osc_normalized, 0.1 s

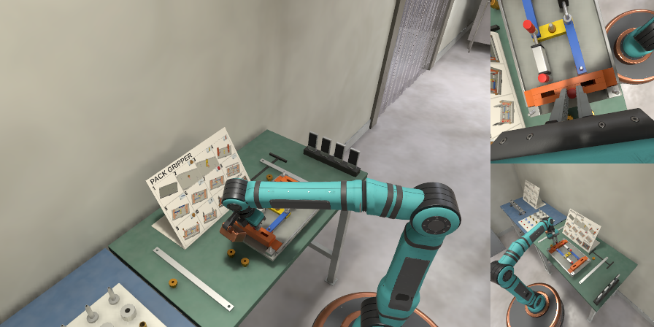R 531 153 124, -3 -37 -93, -100 6 1, 16. Base. Camera -21 850 1130, 50 -59 -63, -77 -63 -2

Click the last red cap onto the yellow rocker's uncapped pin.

[-0.029, -0.144, 0.017, 0.000, 0.000, 0.000, 0.87, 0.000, 0.000, 0.000]
